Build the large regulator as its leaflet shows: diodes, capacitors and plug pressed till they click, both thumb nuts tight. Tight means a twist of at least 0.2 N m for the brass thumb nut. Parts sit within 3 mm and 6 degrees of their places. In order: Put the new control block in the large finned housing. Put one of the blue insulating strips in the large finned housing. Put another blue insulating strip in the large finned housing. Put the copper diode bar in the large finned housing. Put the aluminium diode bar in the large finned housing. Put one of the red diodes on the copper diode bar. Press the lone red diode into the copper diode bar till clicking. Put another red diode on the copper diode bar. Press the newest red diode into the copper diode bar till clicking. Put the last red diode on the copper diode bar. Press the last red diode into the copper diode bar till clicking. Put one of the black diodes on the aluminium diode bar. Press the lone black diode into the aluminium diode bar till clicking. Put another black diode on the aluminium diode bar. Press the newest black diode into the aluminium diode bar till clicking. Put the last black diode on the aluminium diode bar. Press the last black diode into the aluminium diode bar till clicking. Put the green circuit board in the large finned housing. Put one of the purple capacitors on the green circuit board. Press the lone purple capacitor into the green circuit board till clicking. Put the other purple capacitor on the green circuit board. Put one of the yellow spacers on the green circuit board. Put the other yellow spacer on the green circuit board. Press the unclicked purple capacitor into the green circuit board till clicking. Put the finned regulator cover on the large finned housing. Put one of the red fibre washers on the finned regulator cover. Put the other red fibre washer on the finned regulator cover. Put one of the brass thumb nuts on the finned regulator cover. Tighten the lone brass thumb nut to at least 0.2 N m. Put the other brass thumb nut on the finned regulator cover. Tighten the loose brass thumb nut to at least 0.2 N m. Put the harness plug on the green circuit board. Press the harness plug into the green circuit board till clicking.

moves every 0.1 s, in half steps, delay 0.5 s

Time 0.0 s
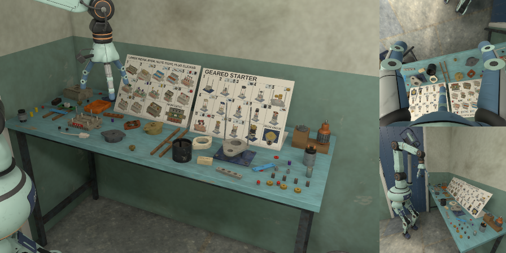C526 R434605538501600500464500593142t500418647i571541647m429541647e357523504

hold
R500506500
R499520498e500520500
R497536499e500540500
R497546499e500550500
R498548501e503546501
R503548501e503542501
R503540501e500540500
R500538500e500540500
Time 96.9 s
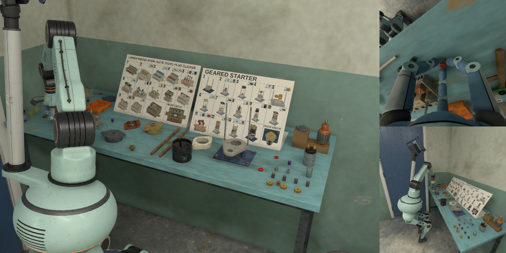C526 R346690650500600500490500599017t500483646i514508647m486508646e384576592

R500502500t500506496i491495494m509494494
Rt500507496i491495494
Rm509495495
hold
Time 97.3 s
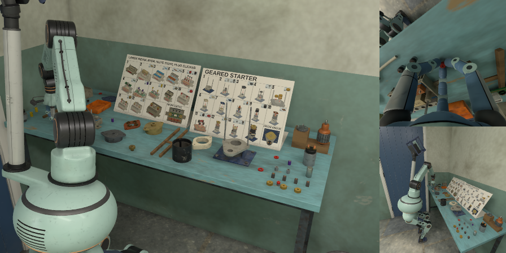C526 R346690650500600500490500599010t500487647i511506647m489507647e384576592

Ri492495496
hold
R499492498
R501476497
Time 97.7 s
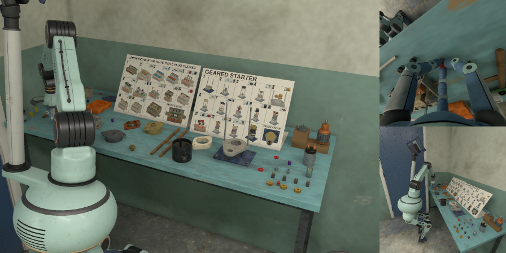C526 R346690650500600500490500599008t500487646i510506646m489506646e384576592

R509466480500488500500
R521464455499466498500
R535468440499448498500
R547470439500440500500
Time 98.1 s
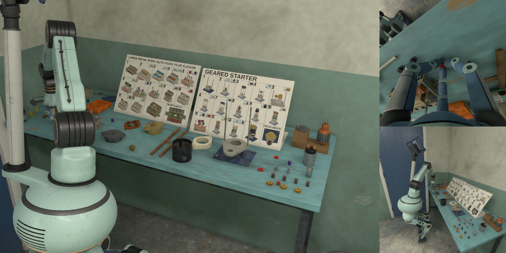C526 R346690650500600500490500599008t500488646i510506646m489506646e384576592

R561472461500438500500
R576474492498440501500
R585478517497442499500
R583482530499444498500
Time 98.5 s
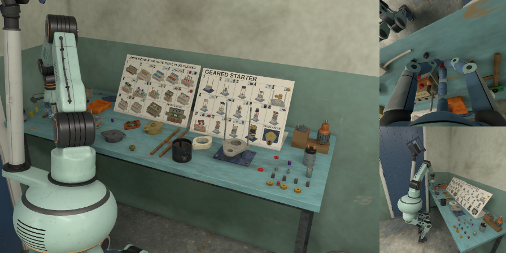C526 R349683644500600500473500596008t500488646i510506646m489506646e387570587

R566496529499458498500
R540518517499480498500
R514524507
R504514502
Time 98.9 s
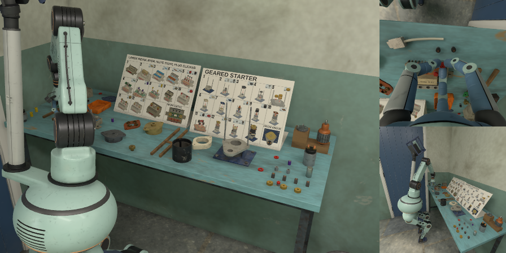C526 R361678637499600501437499578008t500488646i510506646m489506646e396562578

R500504500502500499500
hold
hold
R498504501493500485500
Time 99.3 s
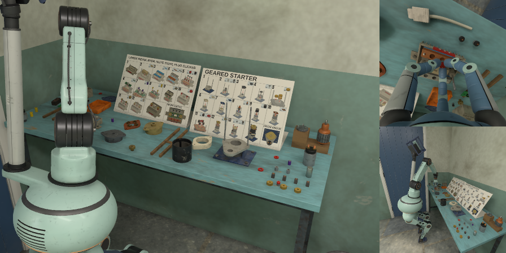C526 R376678643500600500417500556008t500488646i510506646m489506646e401562579

R497508499487500475500
R497508502490500480500
R498506501
R500506500
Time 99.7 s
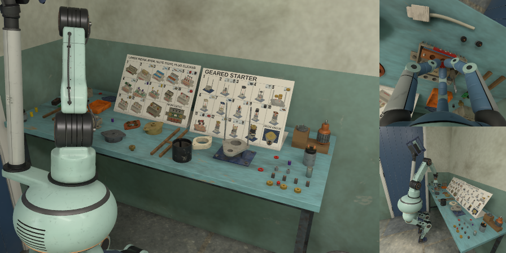C526 R376679643500600500417500556008t500488646i510506646m489506646e401563580

R498504501m508494495
R495502503
R492500503
R494500499503500505500
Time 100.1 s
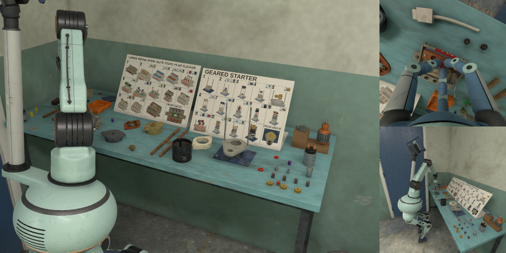C526 R376680643513599494418514555008t500488646i510506646m489506646e397566584

R500500496505500508500
R502500496504500509500
R504502500503500508500
R507502503503500508500
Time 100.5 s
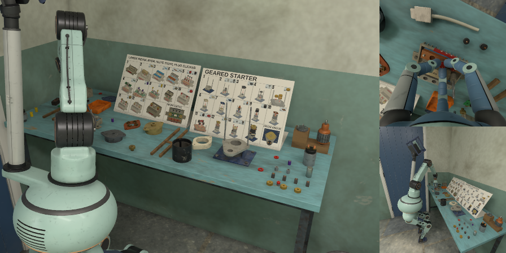C526 R375681643513599494418514555008t500487646i510506646m489506646e396567585

R508502505504500509500
R506502501505500508500
R502502496504500507500
hold
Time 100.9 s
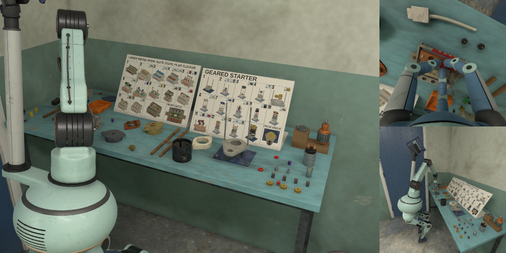C526 R375681643507600497417508556008t500487646i510505646m489505646e398565583

R499502498
R499502498
hold
hold
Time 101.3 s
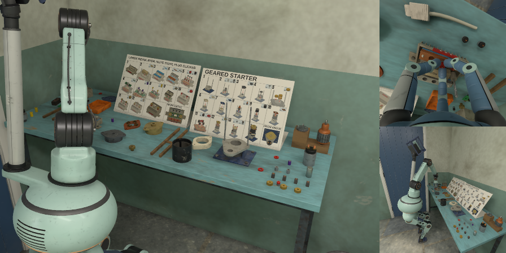C526 R376681643501600500417501556008t500487646i510505646m489506646e400564582

Rt500505498i495497497m506496497
Rt500502499i498499499m502499499
Rt500499500i501501500m499501500
Rt500497500i503501500m497501500
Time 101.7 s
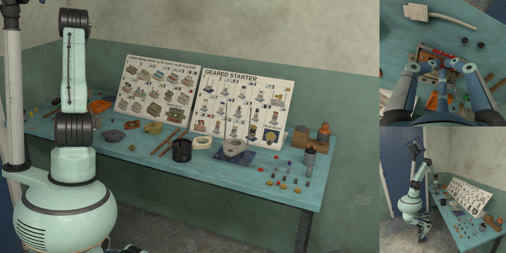C526 R376682643500600500417500556008t500487646i510505646m489506646e400564582

Rt500497500i503501500m497501500
Rm498501500
Ri503502500
Rt500499500m499501500
R500498500
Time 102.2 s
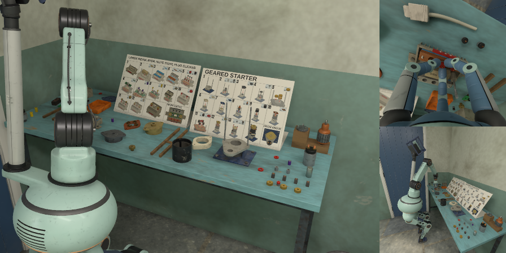C526 R376682643500600500417500556010t500487646i510506646m488506646e400564582

R498484501
R499470503
R501476502
R500490500m500501500
Rt500499500
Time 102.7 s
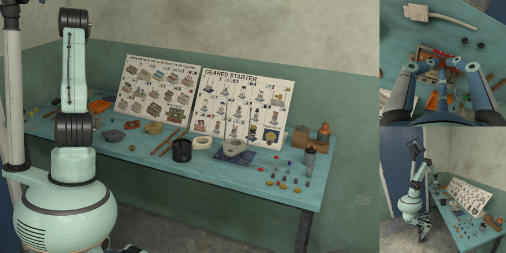C526 R376682643500600500417500556017t500484646i514508646m486507646e400564582

Rt500504500i496498500m504499500
hold
Rm503498500
Rt500504500i496498500m503498500
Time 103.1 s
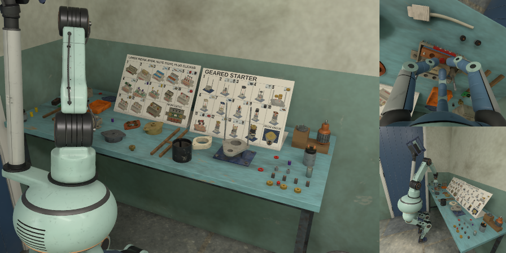C526 R376677643500600500417500556018t500483646i515508646m485508646e401562580

Rt500504500i496498500m503498500
Rt500504500i496498500m503498500
Rt500504500i496498500m504498500
Rt500504500i496498500m504498500
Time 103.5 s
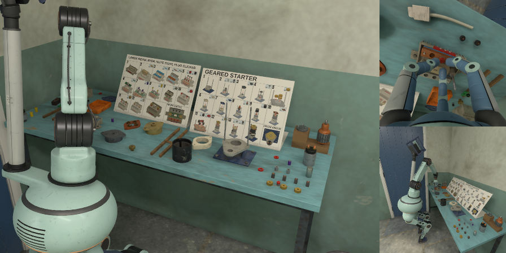C526 R376677643500600500417500556013t500486646i513507646m487508646e401562580

Rt500504500i496497500m504498500
Rt500504500m504497500
R500502500t500503498i495497497m504497497
R500506500t500505497i493496496m506496496
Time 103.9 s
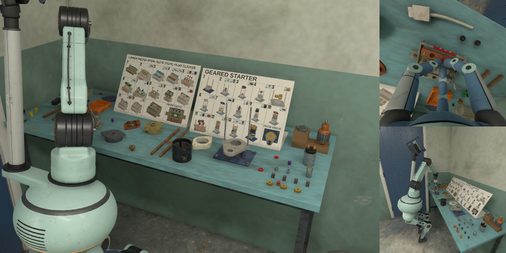C526 R376677643500600500417500556006t500490646i509505646m490506646e401562580

R500512500
R500514500t500505498
R500514500
R500514500t500506498i492495496m507496497
